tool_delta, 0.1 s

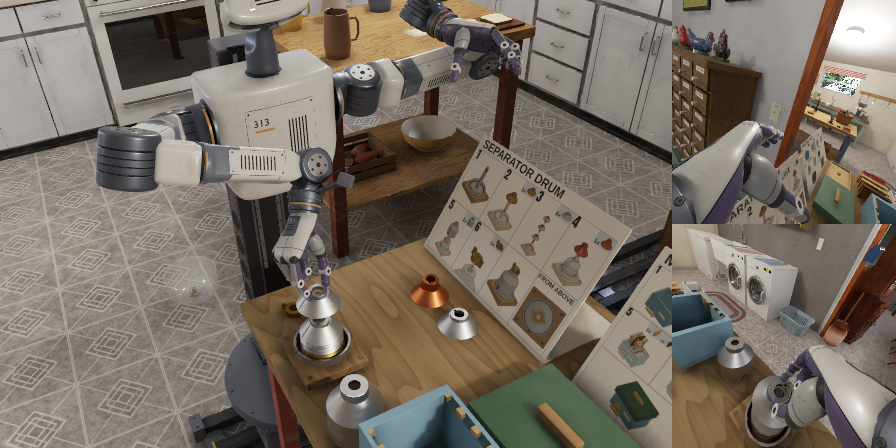R -73 736 840, 31 92 -26, -61 -2 -79, 19, tips 15 23 124, 15 69 125, 7 44 67, -10 42 60, -22 40 54. L 263 450 1124, 3 53 -85, -96 24 11, 96, tips 15 12 123, 21 -106 124, 4 -106 125, -13 -107 122, -28 -104 102. Camera 913, -3 58 82, 100 5 0

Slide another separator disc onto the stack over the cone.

R497499507500500500485t500505499i501495499m500500500r500499501l500500500 L500500500
